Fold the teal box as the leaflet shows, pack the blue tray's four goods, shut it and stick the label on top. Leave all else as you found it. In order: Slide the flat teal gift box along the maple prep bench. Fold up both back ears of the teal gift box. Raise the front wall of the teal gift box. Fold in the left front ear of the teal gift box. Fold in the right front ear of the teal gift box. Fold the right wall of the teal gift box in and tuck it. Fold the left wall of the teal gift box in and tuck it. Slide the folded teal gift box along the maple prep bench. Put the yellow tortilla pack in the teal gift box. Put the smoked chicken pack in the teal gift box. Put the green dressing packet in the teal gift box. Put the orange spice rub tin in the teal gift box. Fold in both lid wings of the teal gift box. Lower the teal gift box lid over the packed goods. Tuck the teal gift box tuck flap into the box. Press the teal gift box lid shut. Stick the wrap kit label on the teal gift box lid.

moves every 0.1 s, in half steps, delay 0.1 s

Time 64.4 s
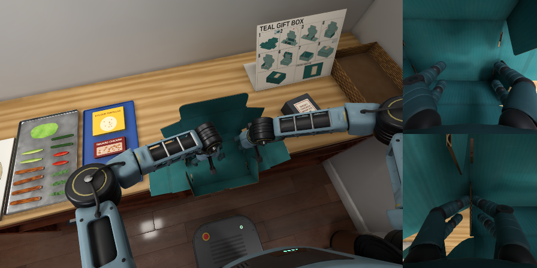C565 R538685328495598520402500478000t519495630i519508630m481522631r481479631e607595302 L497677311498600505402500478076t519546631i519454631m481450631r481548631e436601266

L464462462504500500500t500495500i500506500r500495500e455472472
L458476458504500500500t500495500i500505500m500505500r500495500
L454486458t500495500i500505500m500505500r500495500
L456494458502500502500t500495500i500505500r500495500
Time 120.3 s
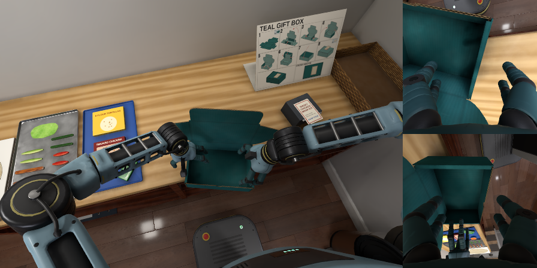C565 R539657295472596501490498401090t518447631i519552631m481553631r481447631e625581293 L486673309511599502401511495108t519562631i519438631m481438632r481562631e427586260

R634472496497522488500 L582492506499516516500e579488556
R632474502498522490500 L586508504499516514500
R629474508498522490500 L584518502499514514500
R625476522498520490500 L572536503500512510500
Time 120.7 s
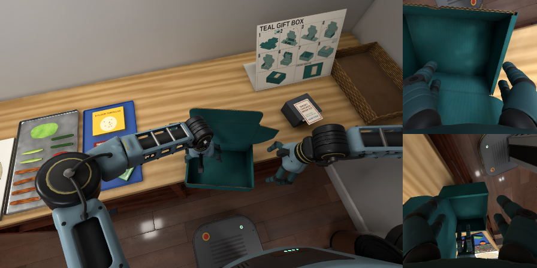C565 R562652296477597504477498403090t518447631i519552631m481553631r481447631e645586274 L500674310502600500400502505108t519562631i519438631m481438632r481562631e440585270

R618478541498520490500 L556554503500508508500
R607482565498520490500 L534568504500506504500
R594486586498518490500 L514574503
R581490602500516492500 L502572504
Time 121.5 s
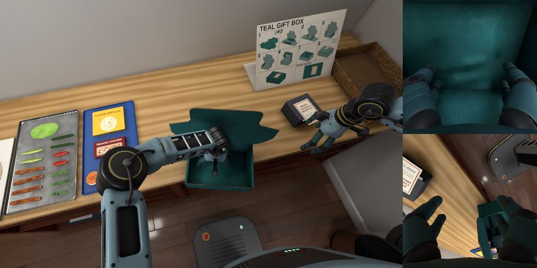C565 R590648326485599504459498409090t518447631i519552631m481553631r481447631e650589265 L506695312500600499400500508108t519562631i519438631m481438632r481562631e453598275

R544494578502510496500 L498534498
R533496559502508496500 L498528496502500500500
R524496543 L498522496
R513496525 L498514496
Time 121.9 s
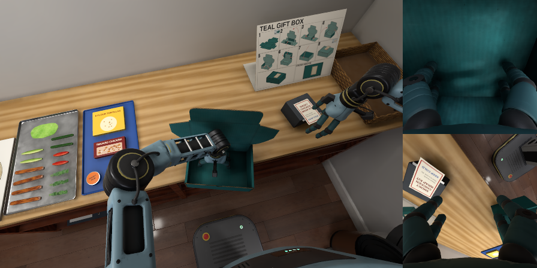C565 R596648335487599505456499410090t518447631i519552631m481553631r481447631e647586270 L506699312500600500400500508108t519562631i519438631m481437631r481562631e454601275

hold
Lm500501499
Li500501500
Lr500499500
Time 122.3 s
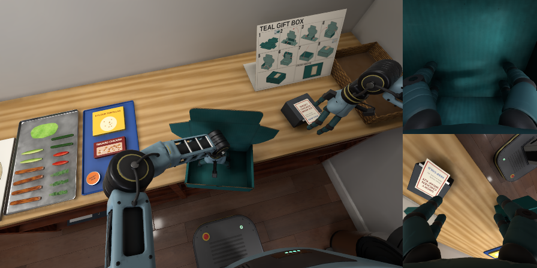C565 R597648337487599506455499411090t518447631i519552631m481553631r481447631e647586271 L506699312500600500400500508109t519563631i519438631m481437630r481563631e455601275

Lm500501500
hold
Lt500499501
R496498500 Li500501501m500502501
Lt500498501
hold
Lt500498500m500502501r500498501
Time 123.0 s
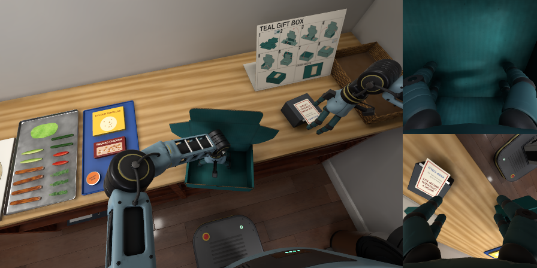C565 R596648337487599506455499411090t518447631i519552631m481553631r481447631e646585271 L506699312500600500400500508109t519562631i519437631m481437631r481562631e455601275

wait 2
L494510508500496500500i500502501m500502502
L491510518500492500500
L486510535500488500500t500498501
R496500500 L482512545500486500500m500503501
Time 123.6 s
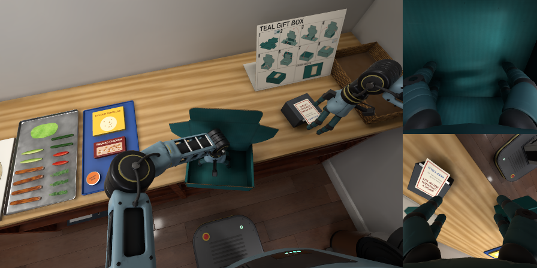C565 R597648337487599506455499411090t518447631i519552631m481553631r481447631e646585271 L505699315500600500400500504109t519562631i519437631m481436631r481562631e455602275

L478512553500484500500i500503501m500504501r500499501
L479512557500482500500
L477512559500482500500
L475512563502480500500m500505501
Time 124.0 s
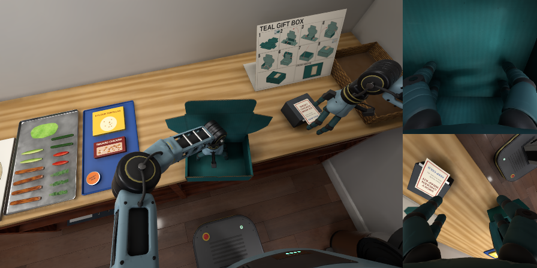C565 R596648337487599506455499411090t518447631i519552631m481553631r481447631e646585271 L503699323500600499400500495108t519562631i519437631m481437631r481562631e459605275

L477512561502482500500i500504501
L477512561502480500500
L479512557500482500500t499499500
L478512553500484500500
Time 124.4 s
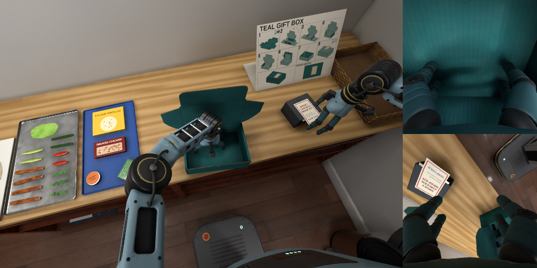C565 R596648337487599506455499411090t518447631i519552631m481553631r481447631e646585271 L500699333500600500401500485108t519562631i519438631m481437631r481562631e465609275

L480512547500486500500
L482508537502488500500m500505502
L487498523
L492480508i500503502
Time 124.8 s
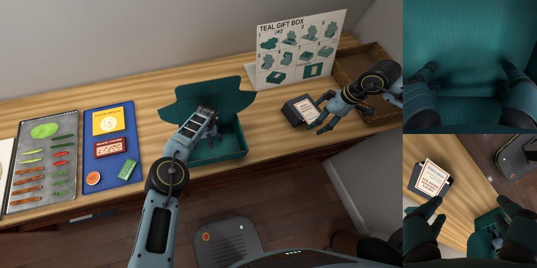C565 R596648337487599506455499411090t518447631i519552631m481553631r481447631e646585271 L498699340500600500402500478108t518562631i519438631m481438631r481563631e474613274

L496456498r500498500
L498430490500498500500i500501501m500502501
L501402484t501501500i500498499m500498499r500500499
L499386480m500496499
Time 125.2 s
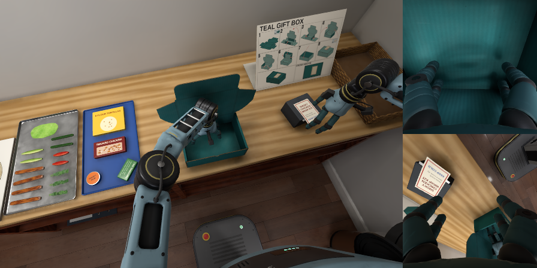C565 R596648337487599506455499411090t518447631i519552631m481553631r481447631e647586271 L497690340500600500403500477105t518561631i519440632m481442633r481561631e465605276

L489376474500500500500r500501500
L469378469502500500500m500498499r500501500
L436402459504500502500
L403430448506500502500e390428457
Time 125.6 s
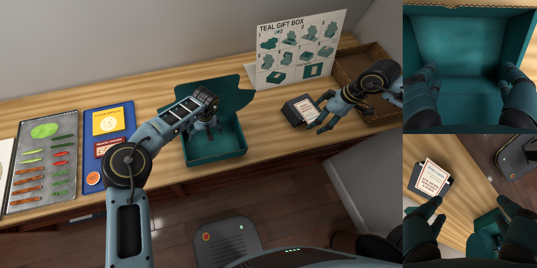C565 R596648337487599506455499411090t518447631i519552631m481553631r481447631e647586271 L493670336499600502403500477108t519562631i519438631m481438631r481562631e451590275

L381456439508500502500
L373468436508500502500
L371476436508500502500
L371478438508500502500
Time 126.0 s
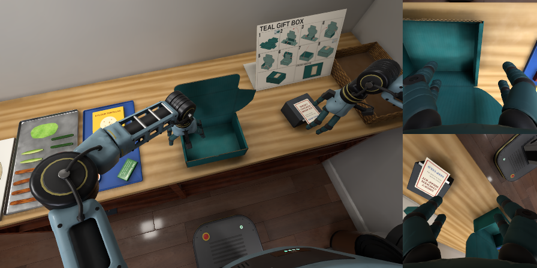C565 R596648337487599506455499411090t518447631i519552631m481553631r481447631e647586271 L471663325498600509403500477108t519562631i519438631m481438631r481562631e432581264

L369478442508500502500
L367478446508500504500
L366478452
L362480458504500502500
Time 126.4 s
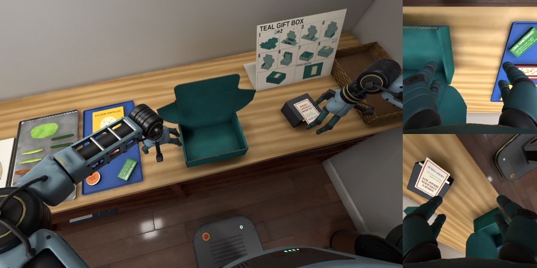C565 R596648337487599506455499411090t518447631i519552631m481553631r481447631e647586271 L449660316497599514403500477108t519562631i519438631m481438631r481562631e416580247

L360482462502500502500e452504416
L360482468502500502500e462504424
L360482470502500502500
L363480472
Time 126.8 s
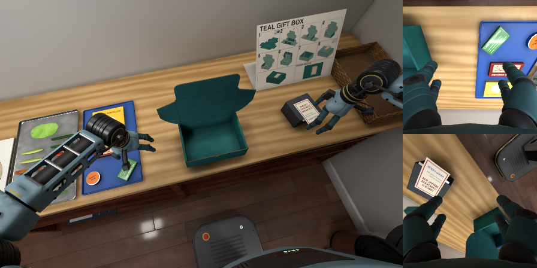C565 R596648337487599506455499411090t518447631i519552631m481553631r481447631e647586271 L425657311497599515403500478108t519562631i519438631m481438631r481562631e409581233

L365480472502498502500
L373482472
L387486475
L405488480502500502500
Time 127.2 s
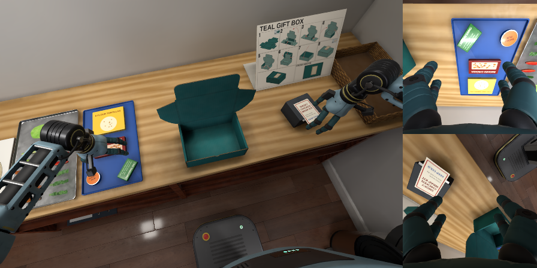C565 R596648337487599506455499411090t518447631i519552631m481553631r481447631e647586271 L406654307497599516403501477108t519562631i519438631m481438631r481562631e406584223

L427490485
L447492488
L470494491
L486496495
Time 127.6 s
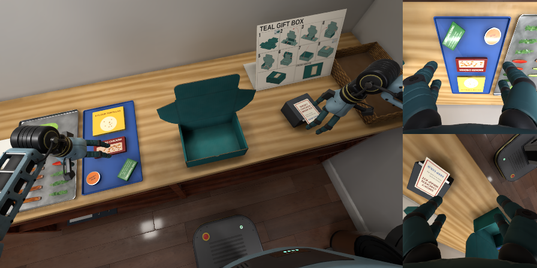C565 R596648337487599506455499411090t518447631i519552631m481553631r481447631e647586271 L396653305497599517403500477108t519562631i519438631m481438631r481562631e405585221

hold
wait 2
Lt500502499i500498499m500498499r500502499
Lt500510496i500489496m500489496r500511496
Lt500522490i500478490m500478490r500522490
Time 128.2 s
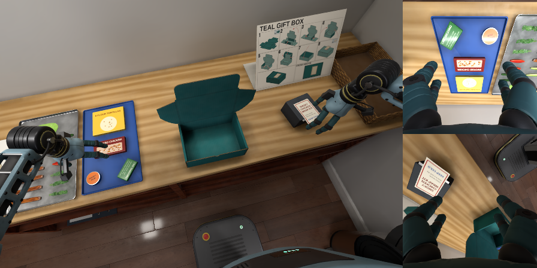C565 R596648337487599506455499411090t518447631i519552631m481553631r481447631e647586271 L395653305496599517403500477109t519563631i519437631m481438631r481563631e405585221

Lt500526485i500472484m500471484r500528484
Lt500523485i500476484m500476484r500524484
Lm500485489r500515489
hold
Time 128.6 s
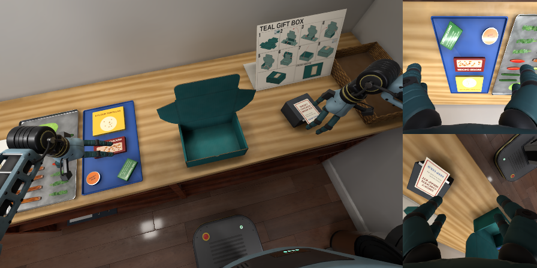C565 R596648337487599506455499411090t518447631i519552631m481553631r481447631e647586271 L395653305496599517403500477112t519591616i519411617m481410617r481589617e405585221

hold
hold
R518494499 L508498504500508502500t500488508i500506504m500512508r500494504
R536490500 L517500511498516502500m500512508r500492506
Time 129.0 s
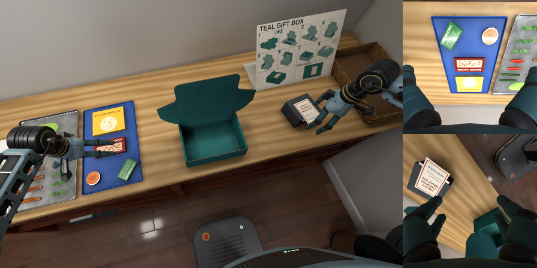C565 R596648337487599506455499411090t518447631i519552631m481553631r481447631e647586271 L395653305496599517403500478112t519592614i519410616m481407614r481593614e405585221

R556484501 L525500519498524502500t500494504m500505504r500494504
R570482503500502500500 L531498527496530502500t500496502i500505503m500505503r500494504e510488538
R586478504 L538498532496538502500t499500500i500501501m500500499r500498502e512488543
R596474506 L542498536496544502500t500496503i500505504m500507504r500495504e516484549
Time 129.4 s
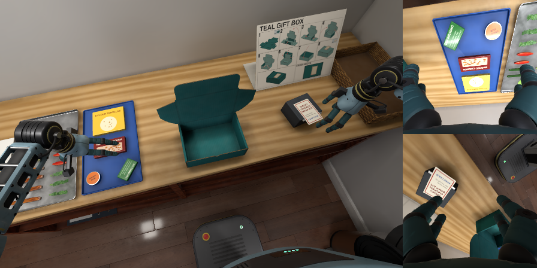C565 R607645338487599506455499411090t518447631i519552631m481553631r481447631e649587266 L400653310497599515400498494112t519583620i519416620m481416620r481585619e406583226

R600474505 L546500538496546502500t500499501i500502501m500502501r500497502e519488553
R594476506 L546500540496548504500t500495503i500507504m500506504r500494504e521492555
R584478504500502498500 L548498540496548504500t500491504i500513506m500512506r500488506e521498553
R570482503 L548500540494548504500t500488506i500517508m500517508r500484508e525498555
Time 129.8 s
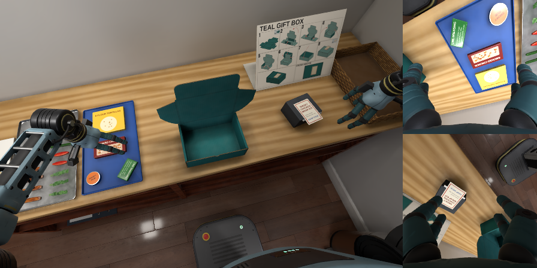C565 R623641339487599506454499411090t518447631i519552631m481553631r481447631e651589262 L408653317499599513403497522112t519579623i519421623m481421623r481580623e409581235

R554484501 L546500540494548502500t500504497i500496497m500496497r500503497
R540488500 L546500540496548502500t500508496m500491495r500508495
R524492499 L546500540496548502500t500509495
L546500538496548502500
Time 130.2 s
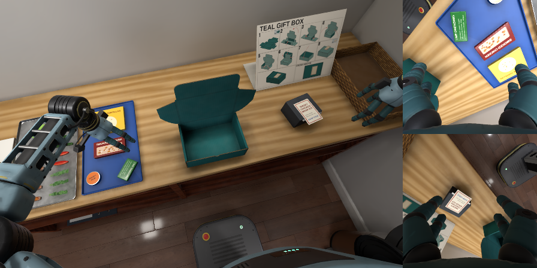C565 R631639340487599506454499411090t518447631i519552631m481553631r481447631e651590261 L416653324501600509413496549112t519581622i519420622m481420622r481580622e414581244

L546500538496548504500
L546498540496548504500
L546500540496548504500
L546500540496548502500
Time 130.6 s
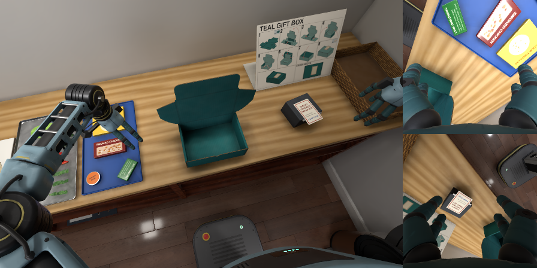C565 R632639340487599506454499411090t518447631i519552631m481553631r481447631e652590261 L423653331501600506430497572112t519582621i519418621m481418621r481582621e420582252

L546500540496548502500
L546500538496546502500
L546500538496546504500
L542500534496544504500
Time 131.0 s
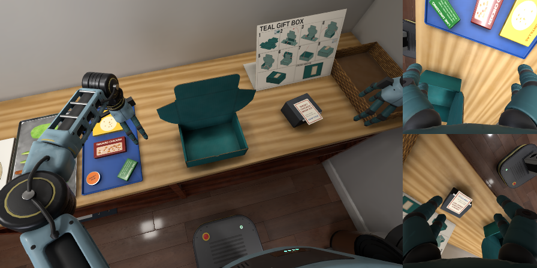C565 R632639340488599506454499411090t518447631i519552631m481553631r481447631e652590261 L431653338501600503453498588112t519582621i519418621m481418621r481582621e428584261

L537500530496538502500
L531498525498532502500
L523500519498524502500
L517500513500518502500
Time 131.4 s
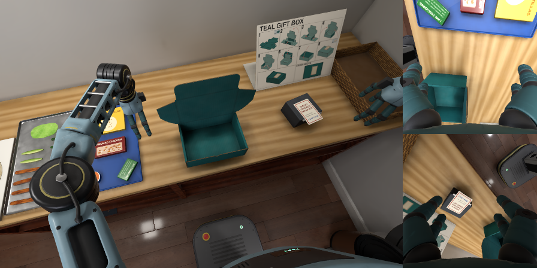C565 R632639340487599506454499411090t518447631i519552631m481553631r481447631e652590261 L438654344500600500473500596112t519582621i519418621m481418621r481582621e436587267

L508500506500510500500
hold
L500498498500502500500
hold
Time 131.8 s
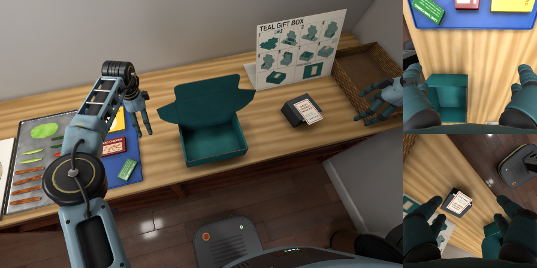C565 R632639340487599506454499411090t518447631i519552631m481553631r481447631e652590261 L438654345500600500477500597112t519582621i519418621m481418621r481582621e438587268

hold
hold
hold
L498500494
R498496496 L496498494
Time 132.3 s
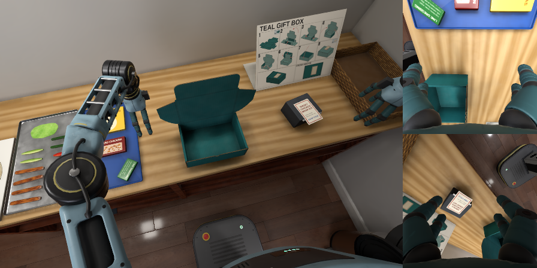C565 R632639340487599506454499411090t518447631i519552631m481553631r481447631e652590261 L439654345500600500477500597112t519582621i519418621m481418621r481582621e438587269

L494498494
hold
hold
hold
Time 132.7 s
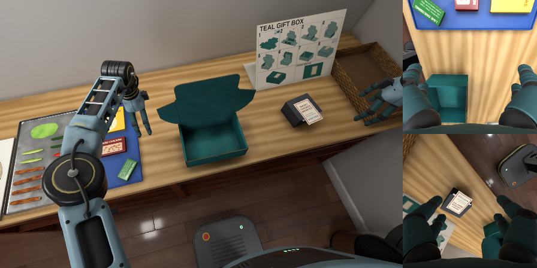C565 R632638340487599506454499411090t518447631i519552631m481553631r481447631e652590261 L438653345500600500477500597112t519582621i519418621m481418621r481582621e438587268

hold
B504506500
B510516500
B518528500
B525538501
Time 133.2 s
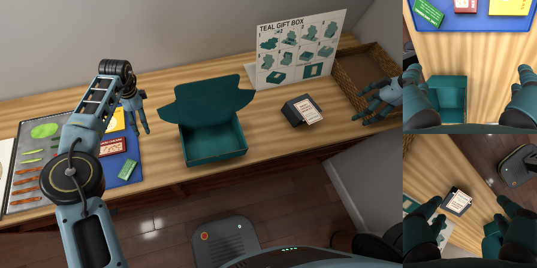C565 R627639342487599506454499411090t518447631i519552631m481553631r481447631e645590263 L433653346499600500477500597112t519582621i519418621m481418621r481582621e431587271

B530546501
B534552501
B536555501
B536555501
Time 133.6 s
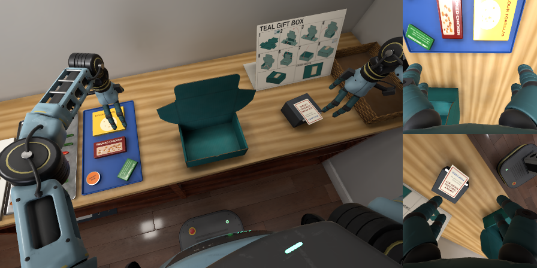C565 R602638351488599506454499411090t518447631i519552631m481553631r481447631e622590272 L408654355500600500476500597112t519582621i519418621m481418621r481582621e408587279

B534552500
B530547500
B526540501
B520531501
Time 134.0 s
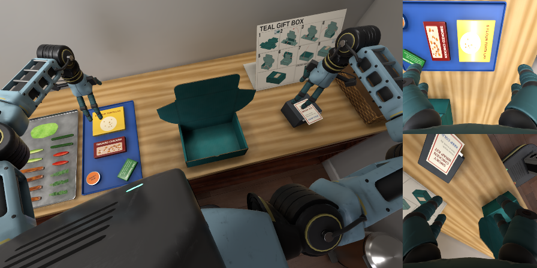C565 R579638359488599506454499411090t518447631i519552631m481553631r481447631e600590279 L385654363500600500477500597112t519582621i519418621m481418621r481582621e386587286

L506496494 B513519500
B505508500
hold
hold
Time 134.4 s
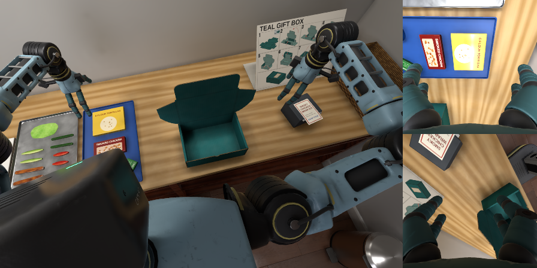C565 R573638361488599506454499411090t518447631i519552631m481553631r481447631e594590281 L379654364500600500476500597112t519582621i519418621m481418621r481582621e379587288

hold
hold
hold
hold
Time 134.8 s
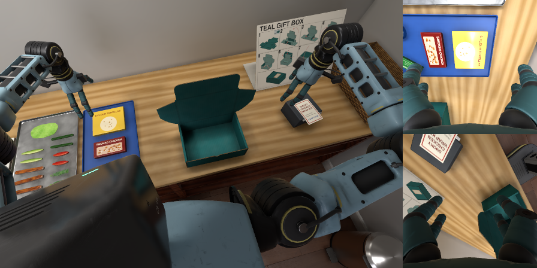C565 R574638361487599506454499411090t518447631i519552631m481553631r481447631e594590282 L380654364500600500476500597112t519582621i519418621m481418621r481582621e380587288

R500498496
hold
hold
hold
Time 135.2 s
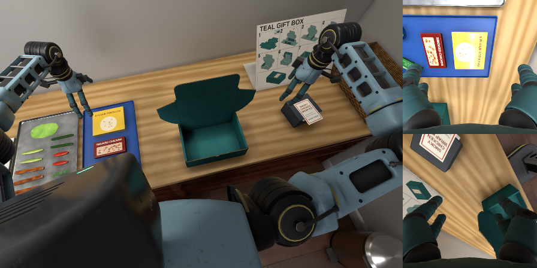C565 R574638361487599506454499411090t518447631i519552631m481553631r481447631e594590282 L380653364499600500476500597112t519582621i519418621m481418621r481582621e380587288

hold
hold
R498502496 L498504496
R500514496e498514504 L500514496e504520504
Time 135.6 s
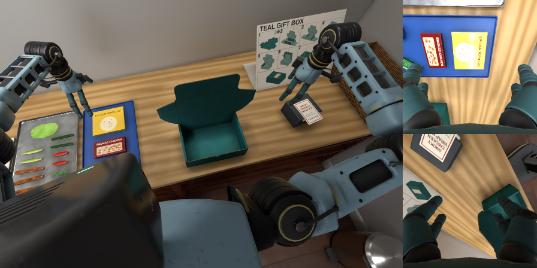C565 R574639361487599506454499411090t518447631i519552631m481553631r481447631e594590282 L380654364500600500476500597112t519582621i519418621m481418621r481582621e380587288

R500532496e498532504 L500532496e504536504
R498550498e498548504 L500552496e504554504
R498560498e498552504 L498562496e506560504
R498558498e498552504 L498560496e504558504
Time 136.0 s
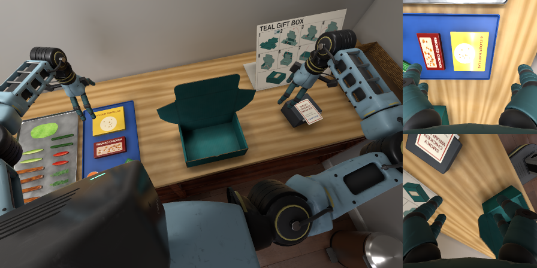C565 R574647361487599506454499411090t518447631i519552631m481553631r481447631e594597282 L380663364500600500476500597112t519582621i519418621m481418621r481582621e380594288

R498556496e498550502 L498556496e504556504
R498548496e498548504 L500548496e504552502
R498548496e498548504 L500548496e504552502
R500546498e498548504 L500546496e504552502
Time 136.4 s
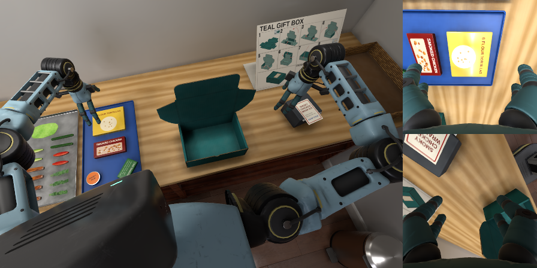C565 R574655361487599506454499411090t518447631i519552631m481553631r481447631e594605282 L380670364500600500476500597112t519582621i519418621m481418621r481582621e380603288

R500546498e498548504 L500546496e504552502
R498536498e498546504 L498538496e504548502
R498520496e498534504 L498524496e504534502
hold
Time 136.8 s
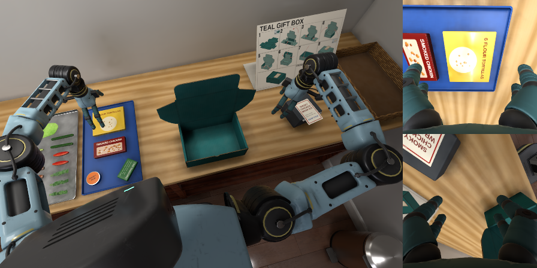C565 R574662361487599506454499411090t518447631i519552631m481553631r481447631e594613282 L380677364500600500476500597112t519582621i519418621m481418621r481582621e380611288

R498500496
hold
hold
hold
L500516496
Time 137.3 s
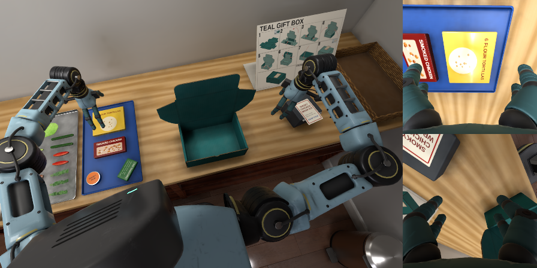C565 R574662361487599506454499411090t518447631i519552631m481553631r481447631e594614282 L380678364500600500476500597112t519582621i519418621m481418621r481582621e380611288

L502532496
L504552496
L504562496
L504568496
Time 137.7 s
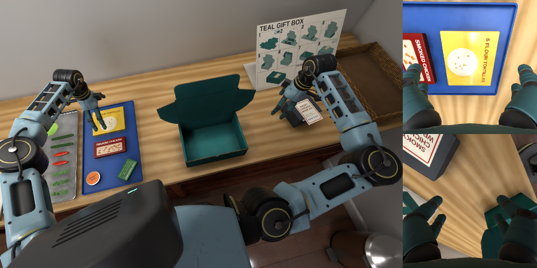C565 R574662361487599506454499411090t518447631i519552631m481553631r481447631e594614282 L380683364500600500476500597112t519582621i519418621m481418621r481582621e381615289

L502564496
L500556496
L500546496
L500538498
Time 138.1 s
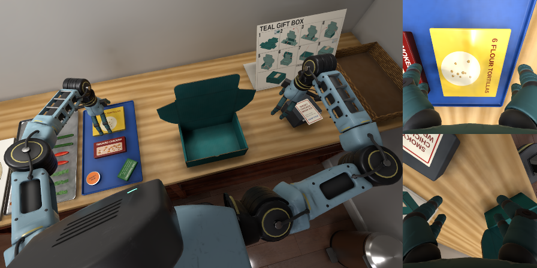C565 R574663361487599506454499411090t518447631i519552631m481553631r481447631e594614282 L381694364500600499476500597112t519582621i519418621m481418621r481582621e383620290

L500530498
L500520496
hold
hold
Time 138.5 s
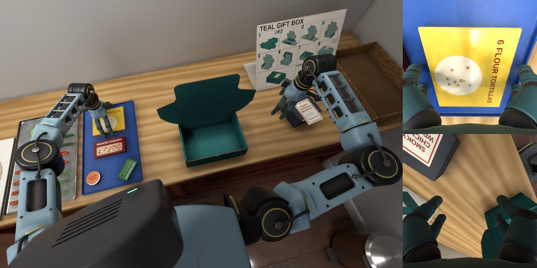C565 R574663361487599506454499411090t518447631i519552631m481553631r481447631e594614282 L381699364500600500476500597112t519582621i519418621m481418621r481582621e385623290

hold
hold
Lt500488508i500513509m500512508r500489507
hold
Lt500488507i500512508m500513508
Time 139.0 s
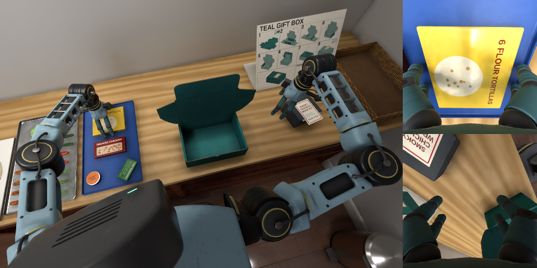C565 R574663361487599506454499411090t518447631i519552631m481553631r481447631e594614282 L381699364500600500476500597112t519575626i519425626m481425626r481576625e385623290

Lt500498501i500503501m500503501r500496502
Lt500493503i500511504m500511504r500489505
Lt500486505i500521507m500521507r500479507
Lt500482506i500526508m500526508r500474508
Lm500525507
Li500525507
Lm500525507
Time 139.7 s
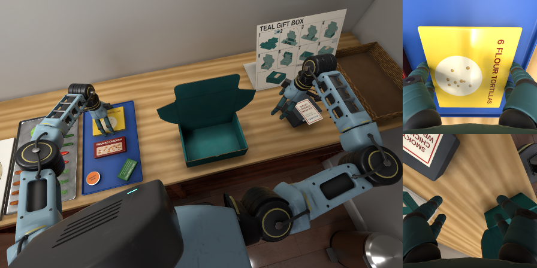C565 R574663361487599506454499411090t518447631i519552631m481553631r481447631e594614282 L381699364500600500476500597112t519571628i519429628m481429628r481571628e385623290

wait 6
L498494496
L498480496
L500460496502498498500
L500436494502496498500
L503426486500486500500
